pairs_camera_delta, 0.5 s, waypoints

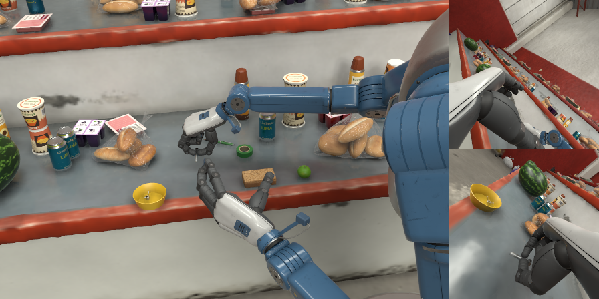R -103 18 1633, -11 75 66, -99 -10 -6, 0, tips 25 54 154, 26 77 157, 9 62 91, -14 59 81, -31 58 73. L 35 57 1151, 2 -66 75, 97 18 13, 136, tips 21 15 175, 30 -148 177, 6 -149 178, -18 -150 173, -40 -147 146. Camera 963, -4 -83 -55

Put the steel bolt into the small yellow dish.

R: position x=-10 y=-5 z=-16 rotation rx=+0.9 ry=-2.2 rz=-0.5 grip=+1 thumb thumb_x=+1 thumb_y=+6 thumb_z=-2 index index_x=+1 index_y=-5 index_z=-2 middle middle_x=+0 middle_y=+2 middle_z=-2 ring ring_x=-1 ring_y=+3 ring_z=-2 little little_x=+0 little_y=+2 little_z=-1 | L: position x=+0 y=+0 z=+0 rotation rx=+0.0 ry=+0.0 rz=+0.0
